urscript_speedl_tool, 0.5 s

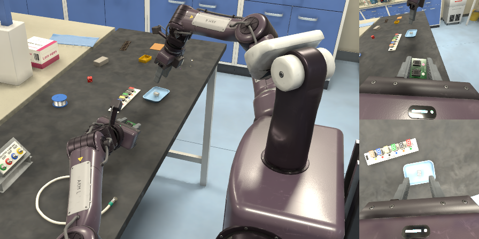R -43 710 1396, -31 93 20, 53 0 85, 44. L -119 692 1052, 28 33 90, 91 20 -36, 34. Camera 801, 2 54 84, 100 -3 0

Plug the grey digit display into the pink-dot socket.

speedl(in_tool([-0.003, -0.001, 0.078, 0.01, 0.01, -0.02]), a=5) # right
rq_move(190) # right
speedl(in_tool([0.000, 0.000, 0.000, 0.00, 0.00, 0.00]), a=5) # left
rq_move(205) # left
